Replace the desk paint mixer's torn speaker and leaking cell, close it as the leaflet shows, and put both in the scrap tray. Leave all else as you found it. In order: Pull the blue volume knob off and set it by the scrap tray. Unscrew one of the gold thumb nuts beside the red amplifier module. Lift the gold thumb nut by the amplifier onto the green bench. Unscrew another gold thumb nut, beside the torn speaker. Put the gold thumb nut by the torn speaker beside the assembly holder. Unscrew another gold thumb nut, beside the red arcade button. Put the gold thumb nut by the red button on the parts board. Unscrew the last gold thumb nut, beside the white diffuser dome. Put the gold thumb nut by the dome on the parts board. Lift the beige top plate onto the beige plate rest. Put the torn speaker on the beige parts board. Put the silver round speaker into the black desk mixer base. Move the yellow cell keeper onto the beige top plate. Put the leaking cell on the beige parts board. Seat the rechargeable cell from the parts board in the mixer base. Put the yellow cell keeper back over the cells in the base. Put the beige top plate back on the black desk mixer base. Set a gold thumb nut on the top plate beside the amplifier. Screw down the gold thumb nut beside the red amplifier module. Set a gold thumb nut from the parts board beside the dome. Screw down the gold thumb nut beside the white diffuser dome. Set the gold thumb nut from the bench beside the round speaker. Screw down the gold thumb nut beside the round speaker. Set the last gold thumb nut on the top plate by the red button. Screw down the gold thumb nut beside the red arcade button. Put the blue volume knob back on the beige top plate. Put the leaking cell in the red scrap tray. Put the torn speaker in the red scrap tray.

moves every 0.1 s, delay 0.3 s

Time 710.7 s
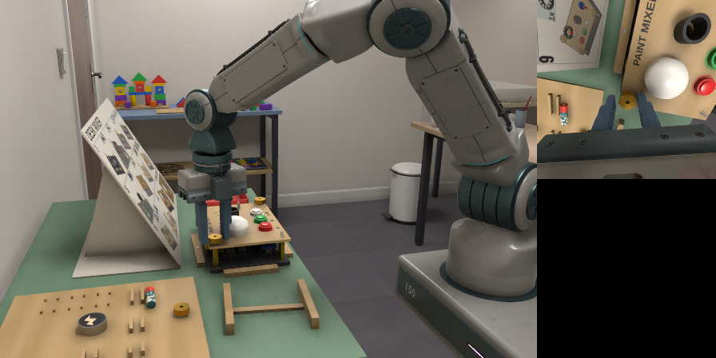C517 R478591455500600499579500562031e546493417

R500500500501437500500
R501500500500438500500
R500500500500438500500e503494517
R500499501500438501500
R500500500500437500500
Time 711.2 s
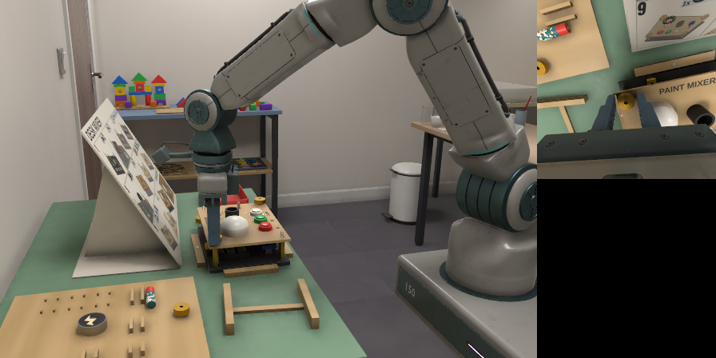C517 R478591456500600499478501598031e549487429

R500500500501437500500
R500500500501438500500e502497514
R500500500500446500469
R500500500500488500500
R500500501500533501500
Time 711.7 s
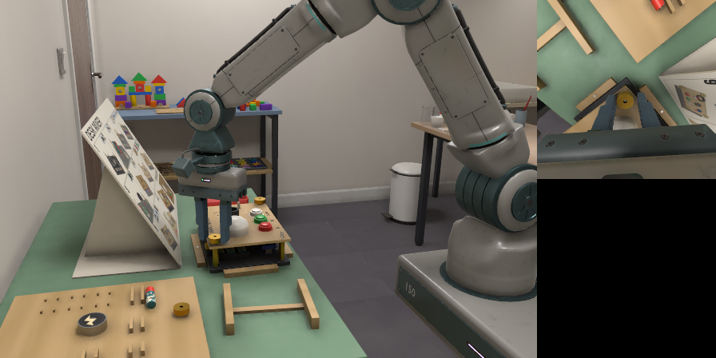C517 R478591456501600499406501533031e550484438

R500500500500558500500e498503483
R500500500499563500500
R500500500500563500500
R500500500500563500500
R500500500500563500500e497507480
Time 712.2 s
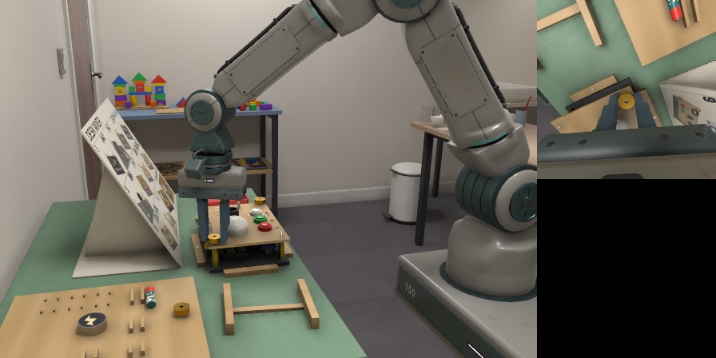C517 R479591455501600500403501522024e550484438

R500500500499562500500
R500500500499562500500
R500500500499563500500e495509478
R500500501499563499500
R500500501499562499500
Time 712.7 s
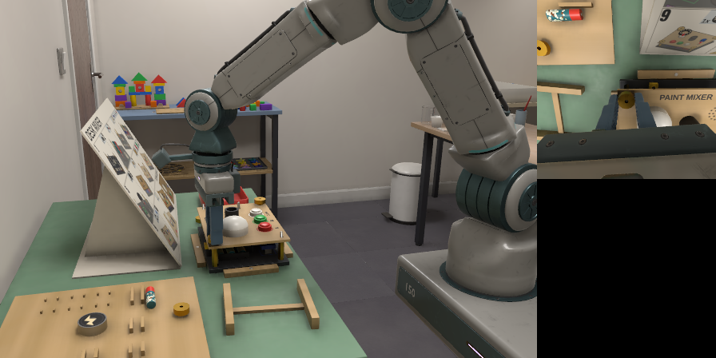C517 R479591455500600499468501595024e549487428

R500500501500562500500
R500500501500563500500e495515475
R500500501500563500500
R500500500500562500500
R500500500500562500500e494520477
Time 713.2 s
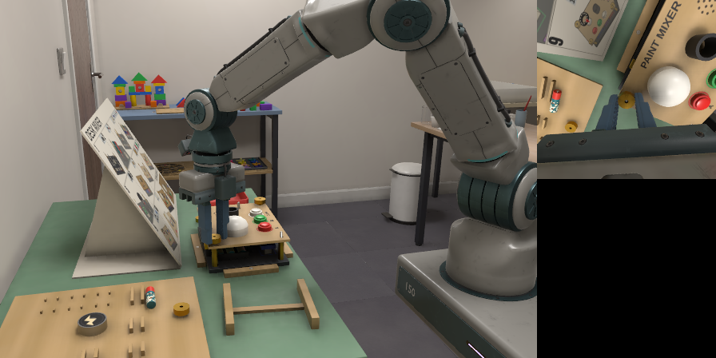C517 R478591455500600499579500562024e547492418

R500500500500563500500
R500500500500563499500
R501500500500560499500e492522480
R500500500500500500500
hold
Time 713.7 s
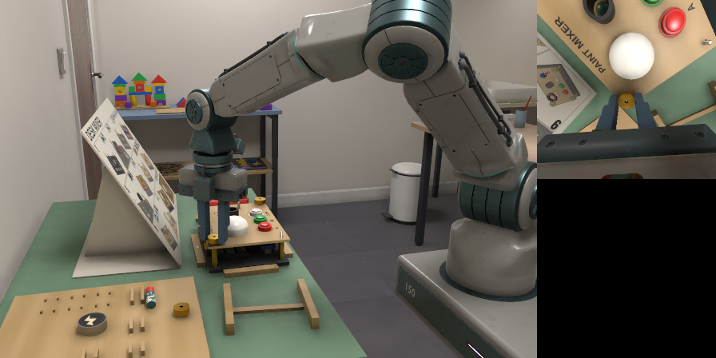C517 R478591455500600499590500456024e544502405

hold
hold
hold
R500500500500499500513
hold
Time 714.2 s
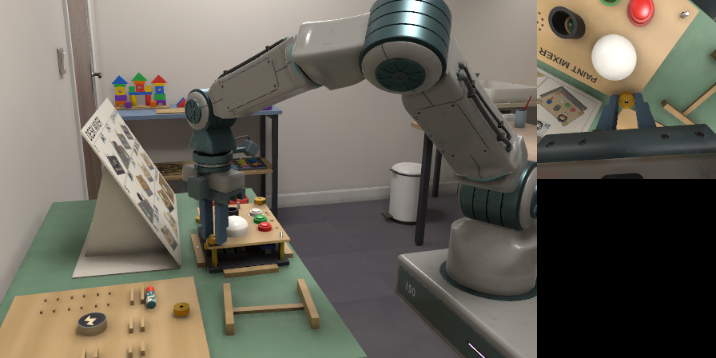C517 R478591456500600499577500436023e543504403

hold
R500492500500491500500
R500480500500479500500
R498472508500472500500
R496470519500471500500
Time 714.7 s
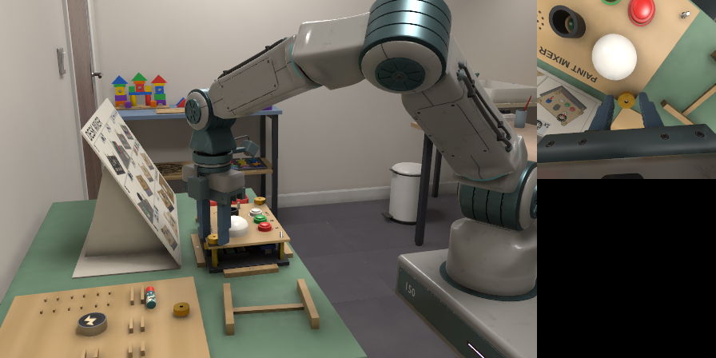C517 R478591455500600499578500437036e543504403

R492474535500469500500
R489480549500467500500e485494538
R486487558501465500500e479500542
R485494560501465500500e477504544
R486499560500465500500e476507546
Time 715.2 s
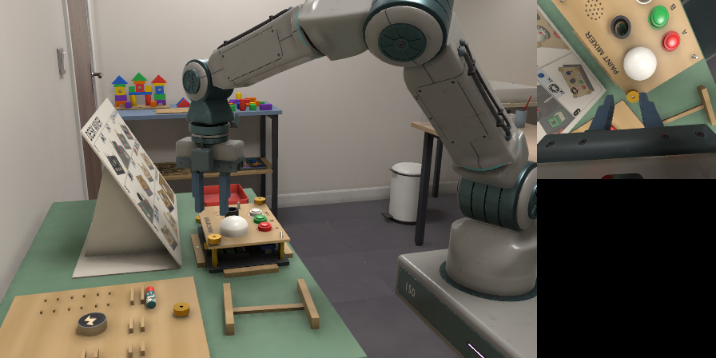C517 R476579463500600499598500478036e545496414

R486506560500465500500e476512546
R486515558501464500500
R487524554501464500500
R489534545500465500500
R491543535500467500500
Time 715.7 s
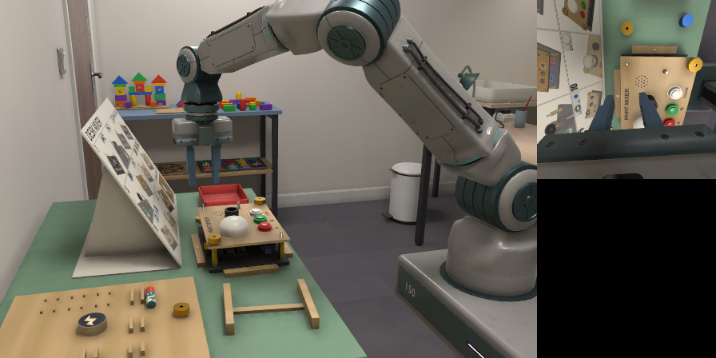C517 R468576493501600499592500540036e533498437

R494544522500471501500
R497537510501477501500
R499523503501486501500e494509502
R500510500e497504499
R500503500500499500500e499501499
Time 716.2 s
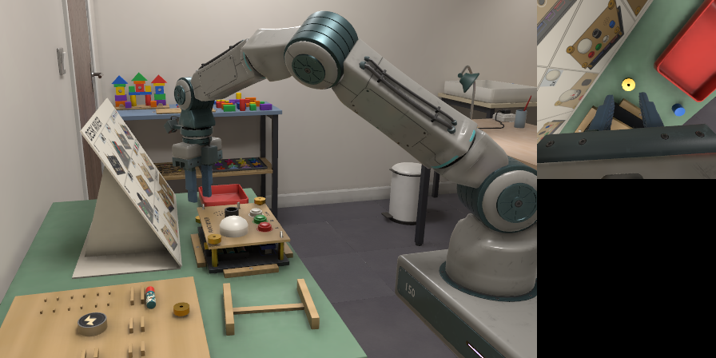C517 R463594514501600499553500585036e523509456

R501500500
hold
R500503500
R500508500
R500513500
